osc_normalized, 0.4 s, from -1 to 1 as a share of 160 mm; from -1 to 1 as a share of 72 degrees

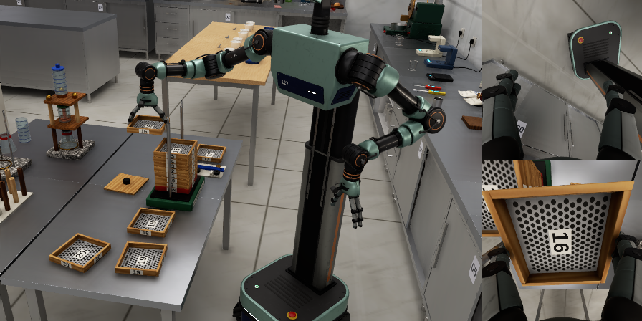R 439 -563 300, 0 -1 -100, 69 -73 0, 126, tips 0 -84 140, 12 81 142, -12 81 142. L 125 283 161, 0 0 -100, -27 -96 0, 126, tips 0 75 145, 12 -74 147, -12 -74 147. Base. Camera 1383 1080 1085, -60 -66 -45, -75 66 4

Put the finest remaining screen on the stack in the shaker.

[0.000, 0.003, 0.002, 0.000, 0.000, 0.000, -1.00, 0.000, 0.000, 0.000, 0.000, 0.000, 0.000, 0.000, 0.000, 0.000, -0.001, 0.003, -0.001, -0.002, 0.001, 0.000, -1.00, 0.000, 0.000, 0.000, 0.000, 0.000, 0.000, 0.000, 0.000, 0.000, 0.090, 0.285, 0.000]
